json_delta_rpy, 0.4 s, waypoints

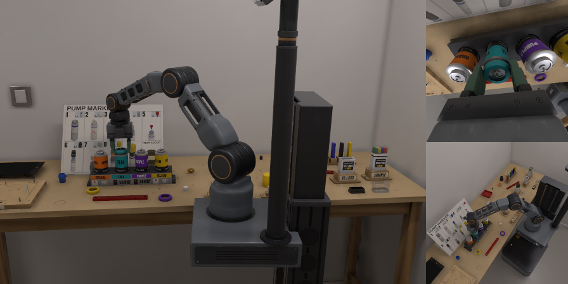R 475 -344 136, 0 0 -100, -99 -12 0, 49. Base. Camera 130 1247 647, -1 -96 -29, -100 1 1

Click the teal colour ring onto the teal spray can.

{"arm": {"position": {"x": 0.1, "y": -0.1, "z": -5.5}, "grip": 0.68}}
